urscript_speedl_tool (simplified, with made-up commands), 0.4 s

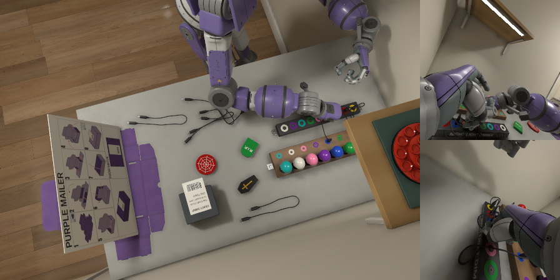R 461 1155 376, 12 99 -1, 99 -12 3, 0, tips 35 66 102, 21 42 63, 6 40 63, -10 38 58. L 461 991 458, -79 31 -53, -41 38 83, 10, tips 17 -29 106, 17 -66 107, 6 -43 74, -10 -40 66. Base. Camera 1181, 1 97 23, 100 -1 0

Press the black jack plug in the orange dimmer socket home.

right: speedl(in_tool([-0.002, 0.011, -0.125, -0.08, 0.01, 0.05]), a=5)
right: rq_move(255)
right: set_thumb([0.000, 0.000, 0.000])
right: set_index([-0.003, -0.001, 0.002])
right: set_middle([-0.002, -0.001, 0.000])
right: set_ring([0.000, 0.000, 0.000])
left: speedl(in_tool([-0.001, 0.023, 0.009, -0.04, -0.19, 0.01]), a=5)
left: rq_move(228)
left: set_thumb([0.000, 0.000, 0.000])
left: set_index([0.000, 0.000, 0.000])
left: set_middle([0.000, 0.000, 0.000])
left: set_ring([0.000, 0.000, 0.000])
set_base([0.000, 0.000, 0.000])
